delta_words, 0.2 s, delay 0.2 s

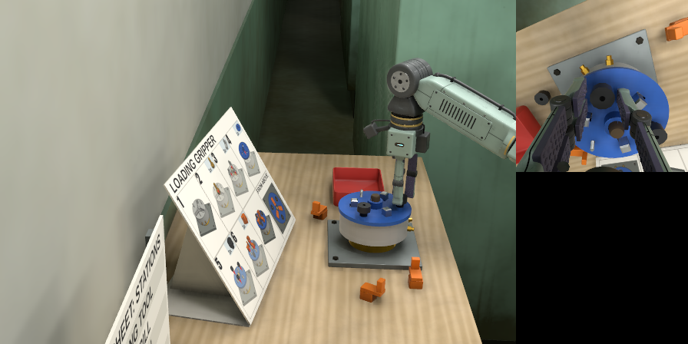R 298 665 1407, 1 100 -1, -43 0 -90, 34. Base. Camera 1656, 0 40 92, 100 0 0

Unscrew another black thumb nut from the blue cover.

R right 0 tipaway 0 close 17 B500500500
